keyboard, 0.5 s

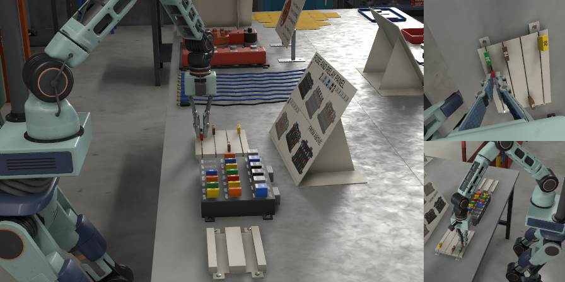R -51 709 1956, -1 100 -1, 100 1 3, 8. Base. Camera 1558, -1 36 93, 100 3 0

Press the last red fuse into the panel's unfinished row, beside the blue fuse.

> r56 s3 e7 x8
